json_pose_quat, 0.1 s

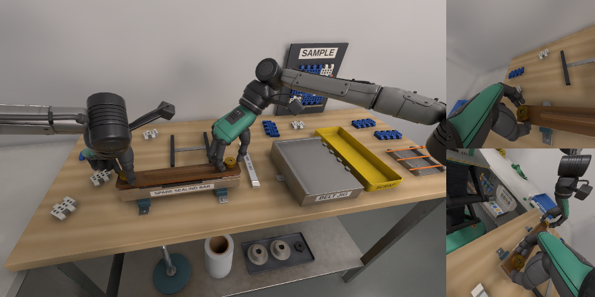R 514 -121 950, -1 -1 -100, -31 95 0, 38, tips 15 20 124, 23 73 125, 7 73 125, -10 41 60, -22 40 56. L 517 129 948, 0 0 -100, -84 -54 0, 39, tips 15 -19 124, 24 -74 126, 7 -73 125, -10 -40 61, -22 -40 55. Base. Head -12 31. Camera 147 -19 1298, 76 -17 -63, -20 -98 3
{"right": {"position": [0.514, -0.121, 0.950], "rotation": [0.004, 0.157, -0.988, 0.003], "gripper": 0.038, "thumb": [0.015, 0.020, 0.124], "index": [0.023, 0.073, 0.125], "middle": [0.007, 0.073, 0.125], "ring": [-0.010, 0.041, 0.060], "little": [-0.022, 0.040, 0.056]}, "left": {"position": [0.517, 0.129, 0.948], "rotation": [0.000, -0.877, 0.480, -0.002], "gripper": 0.039, "thumb": [0.015, -0.019, 0.124], "index": [0.024, -0.074, 0.126], "middle": [0.007, -0.073, 0.125], "ring": [-0.010, -0.040, 0.061], "little": [-0.022, -0.040, 0.055]}, "base": [0.000, 0.000, 0.000], "head": [-0.202, 0.549]}

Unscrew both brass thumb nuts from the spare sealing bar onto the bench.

{"right": {"rotation": [0.004, -0.081, -0.997, 0.000], "gripper": 0.039, "index": [0.024, 0.073, 0.125], "ring": [-0.010, 0.040, 0.065], "little": [-0.021, 0.040, 0.059]}, "left": {"position": [0.516, 0.130, 0.948], "rotation": [0.000, -0.739, 0.673, -0.002], "gripper": 0.038, "thumb": [0.015, -0.020, 0.124], "index": [0.024, -0.073, 0.126], "ring": [-0.010, -0.040, 0.063], "little": [-0.022, -0.040, 0.059]}}
